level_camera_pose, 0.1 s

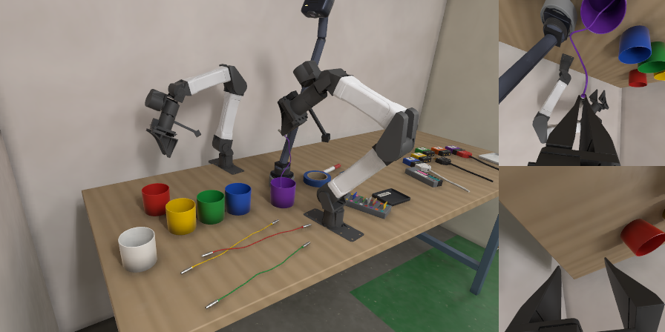R -314 460 1189, -31 88 -36, 45 -19 -87, 75. L 126 322 1046, -58 65 49, -63 2 -78, 8. Camera 583, 1 39 92, 100 -2 0
R421615547469588464545481413075 L531581512442565549437502422008

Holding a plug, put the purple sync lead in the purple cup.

L532569512436555554436502423000
